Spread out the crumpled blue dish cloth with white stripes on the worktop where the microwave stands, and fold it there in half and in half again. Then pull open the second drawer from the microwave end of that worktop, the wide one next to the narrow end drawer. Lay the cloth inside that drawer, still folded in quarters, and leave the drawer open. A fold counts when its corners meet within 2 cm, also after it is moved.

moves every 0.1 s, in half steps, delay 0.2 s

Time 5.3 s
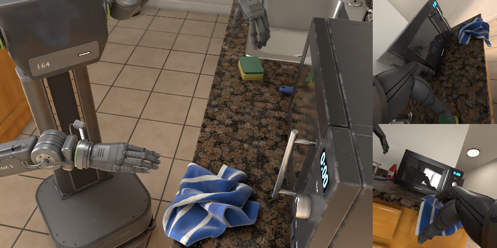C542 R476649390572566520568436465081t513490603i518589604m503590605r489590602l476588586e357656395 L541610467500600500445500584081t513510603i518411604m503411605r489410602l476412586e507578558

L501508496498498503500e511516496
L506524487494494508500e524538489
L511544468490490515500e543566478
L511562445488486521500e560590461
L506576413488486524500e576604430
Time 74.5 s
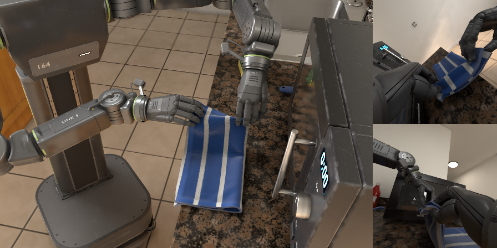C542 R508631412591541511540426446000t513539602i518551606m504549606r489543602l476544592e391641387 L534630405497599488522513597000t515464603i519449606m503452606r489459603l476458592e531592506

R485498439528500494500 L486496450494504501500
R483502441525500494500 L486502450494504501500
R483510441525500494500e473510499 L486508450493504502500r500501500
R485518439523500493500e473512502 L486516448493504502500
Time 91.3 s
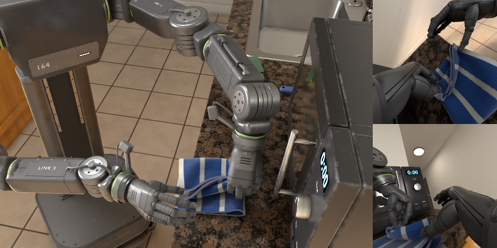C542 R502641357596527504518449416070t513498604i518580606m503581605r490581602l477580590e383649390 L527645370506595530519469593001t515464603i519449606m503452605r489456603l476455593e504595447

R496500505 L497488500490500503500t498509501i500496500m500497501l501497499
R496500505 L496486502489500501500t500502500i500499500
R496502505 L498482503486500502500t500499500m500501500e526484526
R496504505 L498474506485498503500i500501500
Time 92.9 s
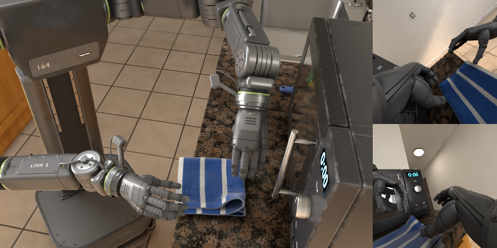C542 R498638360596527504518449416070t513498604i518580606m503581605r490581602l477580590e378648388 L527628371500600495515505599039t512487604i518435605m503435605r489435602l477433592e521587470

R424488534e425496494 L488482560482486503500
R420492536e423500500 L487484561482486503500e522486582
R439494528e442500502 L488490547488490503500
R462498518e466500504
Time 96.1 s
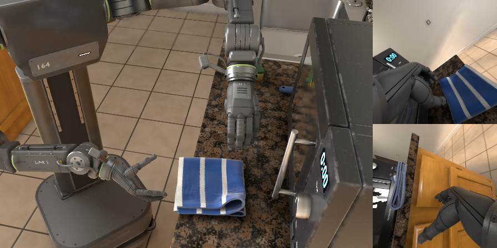C542 R484673399596482520527559424081t513490603i518588605m503589605r489590602l477588586e364675425 L525623384499598479503521598040t512487604i518434605m503434605r489434602l477432592e528584490

R527542552550496492500
R529542554550496492500
R530540552550496489500
R532538553549496490500
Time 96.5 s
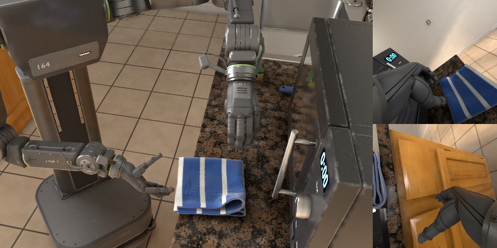C542 R489681408595471515532577446081t513490603i518588605m503589605r489590602l477588586e368677433 L525623384499598479503521598040t512487604i518434605m503434605r489434602l477432592e528584490

R533538552549496490500
R536536552549494490500
R536536552549494490500e537498509
R537532550549496490500
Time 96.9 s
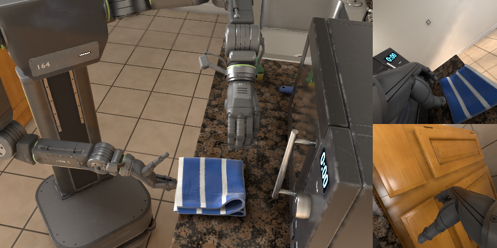C542 R494686415593464509537586465081t513490603i518588605m503589605r489590602l477588586e372677436 L525623384499598479503521598040t512487604i518434605m503434605r489434602l477432592e528584490

R535530549547496492500
R525522536535498495500
R514512521521498496500
hold
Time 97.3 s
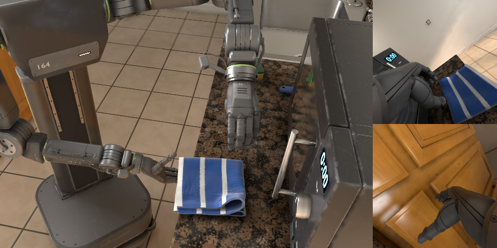C542 R500692423590457500543590493081t513490603i518588605m503589605r489590602l477588586e379677437 L525623384499598479503521598040t512487604i518434605m503434605r489434602l477432592e528584490

hold
hold
hold
hold
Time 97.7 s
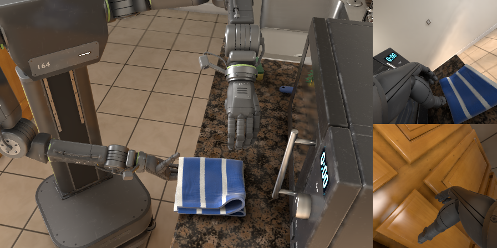C542 R501693425590456497544590499081t513490603i518588605m503589605r489590602l477588586e380676437 L525623384499598479503521598040t512487604i518434605m503434605r489434602l477432592e528584490

hold
hold
R496498499
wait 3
R524498496
R546498491
R556494488
R552492490
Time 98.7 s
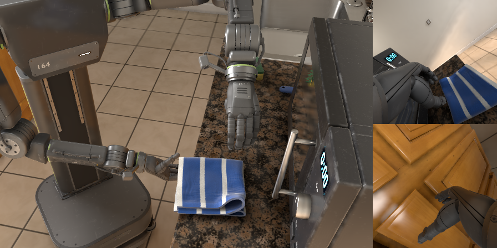C542 R503693425590456497544590499081t513490603i518588605m503589605r489590602l477588586e382676435 L525623384499598479503521598040t512487604i518434605m503434605r489434602l477432592e528584490

R533482493
R519472495
R508462496
R503458500
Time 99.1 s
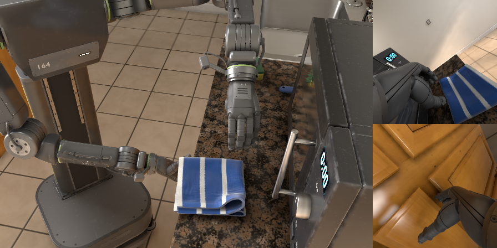C542 R511692423590456497544590499081t513490603i518588605m503589605r489590602l477588586e389674434 L525623384499598479503521598040t512487604i518434605m503434605r489434602l477432592e528584490

R500464500
R502472501
Ri500493503m501494502r500496501e505496494
Ri500491504m501491502r500494502
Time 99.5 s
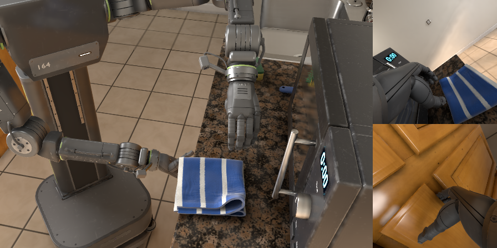C542 R511688423590458498542591499081t513490603i518595602m503595604r489593601l477588586e389674436 L525624384499598479503521598040t512487604i518434605m503434605r489434602l477432592e528584490

Ri500489504m501490502r500493502
Ri500487505m501488502r500491503
Ri500485506m501486503r500490503
Ri500484506m501485503r500489503
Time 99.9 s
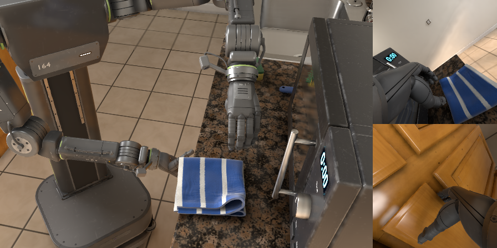C542 R511687423591458498542591499081t512489603i518597601m503597603r489596600l477588586e388674436 L525623384499598479503521598040t512487604i518434605m503434605r489434602l477432592e528583490

R500484500i500482506m501483503r500488504
Ri500481506m501483503r501487504
R499482502i500480506m501482503
Ri500479506m501480503r501486504
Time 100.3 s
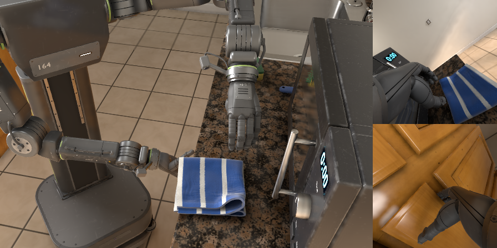C542 R511688423591458498542591499081t512489603i518596601m503596603r489594600l477588586e388674436 L526624384499598479503521598040t512487604i518434605m503434605r489434602l477432592e528583490

Ri500478506m501479503r500485504
Ri500477507m501478503r500484504
R496482502i500476507m500477503r500484504
R493482502i500474507m500476503r501483504
R490480503i500474507m501476503r501483504e499498489
R489478504i500474506m501476502r501483503e494500488
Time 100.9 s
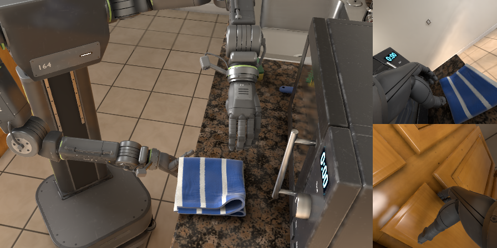C542 R511688423591459498541591499081t513489603i518594602m503594604r489593601l477588586e388674437 L526624384499598479503521598040t512487604i518434605m503434605r489434602l477432592e528583490

R486476504m501476502e493500489
R483476505m501475502r500483503
R481476505m500474502
R481478505r500482503
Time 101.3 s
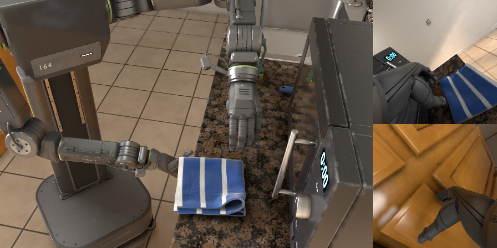C542 R510688423591458497542591499081t513490603i518593603m503593605r490592602l477588586e387675436 L526624384499598479503521598040t512487604i518434605m503434605r489434602l477432592e528583490

R481478505m500472501
R483478505r500481503
R483478505m501471501
R483478505m501471500r501481503
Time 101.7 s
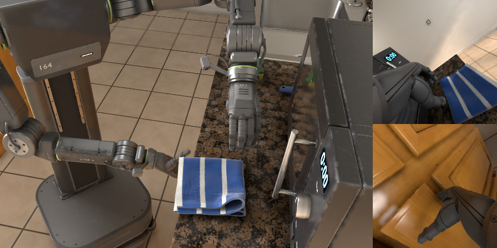C542 R508688423591458497542591498081t513490603i518593603m503593605r489592602l477588586e385675437 L526624384499598479503521598040t512487604i518434605m503434605r489434602l477432592e528583490

R481480505m501470500r501481503
R481480505r501481503e491502505
R478480505m501470500e488502508
R478480505e488502508
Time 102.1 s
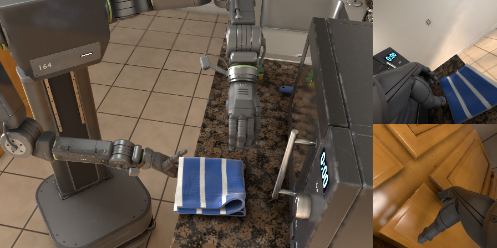C542 R505689424591459498541591498081t513490603i518592603m503592605r490591602l477588586e382676438 L526624384499598479503521598040t512487604i518434605m503434605r489434602l477432592e528583490

R482480503i500477505m500470499r501481503
Rm500470499
Rr500482503
R496478502m501470499
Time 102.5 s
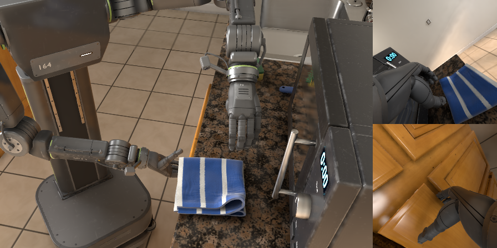C542 R503689424591459498541591498081t513490603i518591604m503591605r490590602l477588586e380677439 L526624384499598479503521598040t512487604i518434605m503434605r489434602l477432592e528583490

hold
hold
R483478505m501470499
R468480508i499479505e477506510
R453480511m501469499r501483503
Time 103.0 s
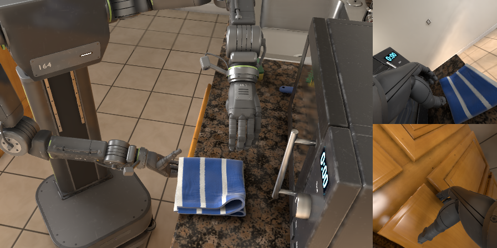C542 R502689425591459498541591498081t513490603i518591604m503591605r489589602l477588586e379677440 L526624384499598479503521598040t512487604i518434605m503434605r489434602l477432592e528583490

R440480514
R425480517
R413478520
R394478523r501485503
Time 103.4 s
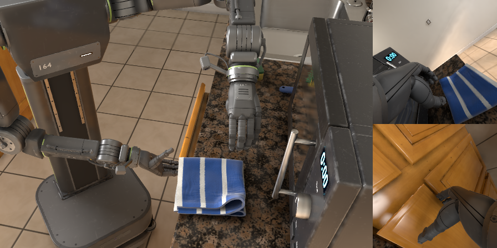C542 R494689426591459498541591498081t513490603i517590604m503589605r489588603l477588586e371678443 L526624384499598479503521598040t512487604i518434605m503434605r489434602l477432592e528583490

R378478525
R364480529
R354480532r501486502
R351480532i500479505m501471499
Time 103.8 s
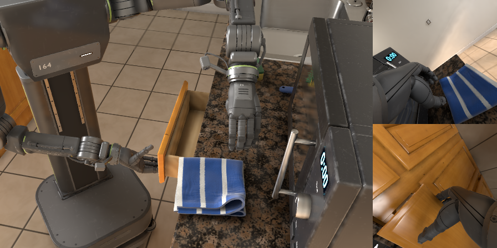C542 R479689429591459497541591499081t513490603i517590604m503589605r489589603l477588586e359678446 L526624384499598479503521598040t512487604i518434605m503434605r489434602l477432592e528583490

R355480530
R367480529r501487502
R382480526
R404482521
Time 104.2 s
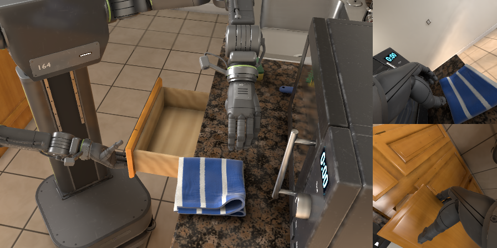C542 R457689434591459498541591499081t513490603i517589604m503589605r489588603l477588586e337673447 L525624384499598479503521598040t512487604i518434605m503434605r489434602l477432592e528583490

R426484515i501479505r501488502
R453496511
R472510506
R485522503r501489501
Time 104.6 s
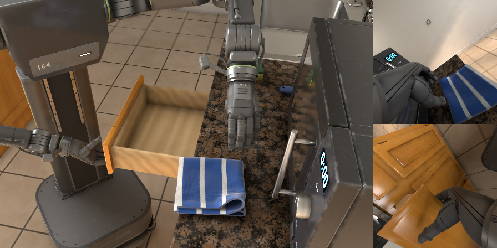C542 R442689437591458497542591499081t513490603i518589604m503589605r489588603l477588586e322664445 L525623384499598479503521598040t512487604i518434605m503434605r489434602l477432592e528584490

R485528503m501475498r501492501
R476522504i500486502m500479498r501496500
R463514508i500492502m500485499r500501500
R443502513i500497501m500491500r499509499
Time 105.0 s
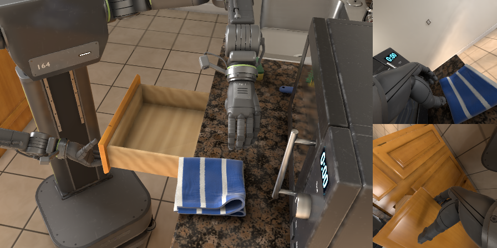C542 R440693437590456497544590498074t513490603i518576608m504575606r490579604l477588586e322663441 L525623384499598479503521598040t512487604i518434605m503434605r489434602l477432592e528584490

R431494516i500501500m500495500r499510498
R442494515i500504499m500504500r499508498
Ri500512497m500518500
Ri500513497m500519500
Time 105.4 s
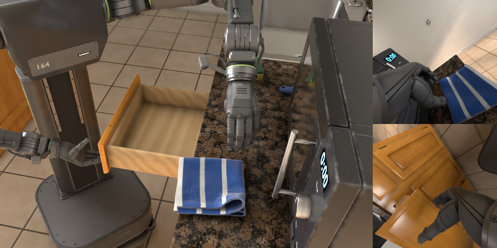C542 R433692439590456497544590498069t513490603i518574608m504568606r490587603l477588586e317660440 L525623384499598479503521598040t512487604i518434605m503434605r489434602l477432592e528584490

Ri500512497m500513499r500501500
Rm500506499
hold
hold
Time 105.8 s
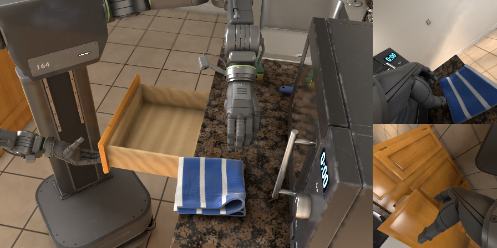C542 R430692439590456497544590499081t513490603i518588605m504589606r489590602l477588586e314657439 L525624384499598479503521598040t512487604i518434605m503434605r489434602l477432592e528584490

hold
hold
hold
R499500502
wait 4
R499494502
R499488502e501490498 Le501494498
R499482502e501482498 Le501488498
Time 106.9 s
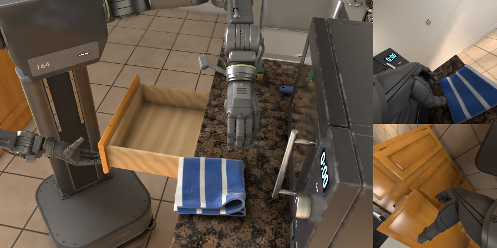C542 R430693439590456497544590499081t513490603i518589604m504589605r489590602l477588586e314657439 L525623384499598479503521598040t512487604i518434605m503434605r489434602l477432592e528584490

R499474502e501474498 L499500502e501482498
R499468502e501466498 Le502478497
R500460500e501460498 Le502474497
R499452502e501454498 Le502470497
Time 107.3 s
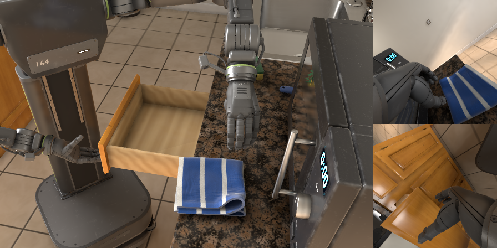C542 R430689440590456497544590499081t513490603i518589604m504589605r489590602l477588586e314654439 L525623384499598479503521598040t512487604i518434605m503434605r489434602l477432592e528581490

R499448502e500450500 Le502468497
R499444502e500446500 Le504468495
R499442502e500444500 Le502466494
R499440502e500442500 Le502464494
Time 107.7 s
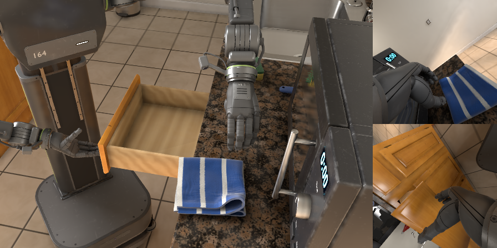C542 R430683440590456497544590499081t513490603i518589604m504589605r489590602l477588586e314648439 L525624384499598479503521598040t512487604i518434605m503434605r489434602l477432592e528578490

R499440502e500442500 Le501464493
R497442500e501442498 Le501464493
R497446500e501444498 Le501464493
R499450502e501448498 Le501466493
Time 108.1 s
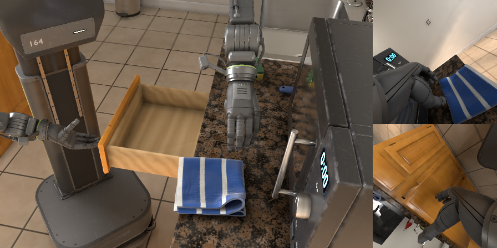C542 R430673440590456497544590499081t513490603i518589604m504589605r489590602l477588586e314640439 L525624384499598479503521598040t512487604i518434605m503434605r489434602l477432592e529572489

R500456500e501456498 L498498503e501472493
R500462500e501464498 Le499476494
R500470500e501472498 Le499482494
R499478502e500478500 L497496500
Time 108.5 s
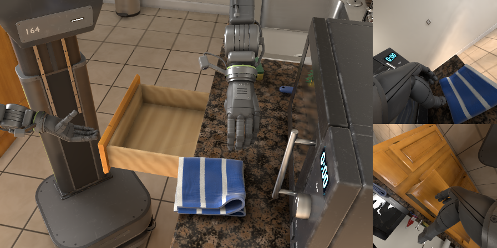C542 R430665439590456497544590499081t513490603i518589604m504589605r489590602l477588586e314630439 L525624384499598479503521598040t512487604i518434605m503434605r489434602l477432592e529566487

hold
hold
hold
hold
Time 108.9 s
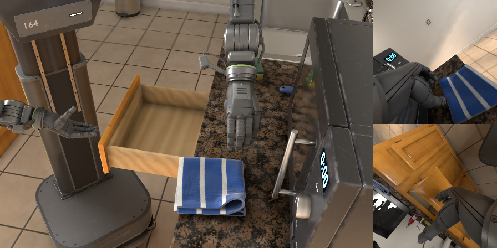C542 R430663440590456497544590499081t513490603i518589604m504589605r489590602l477588586e315627439 L525623384499598479503521598040t512487604i518434605m503434605r489434602l477432592e529564487

R485488478485502503500t500506502i500498501m500498500r500497500l500499501
R471480453469506506500t500509501i500492501m500493500r500492500l500494503
R463474434457508509500i500490501m500490500r500490500l500493504
R463472424453510511500i500495500m500495500r500495500l500498501
R470472422450510511500t500502500i500498500m500496500r500496500l500499501
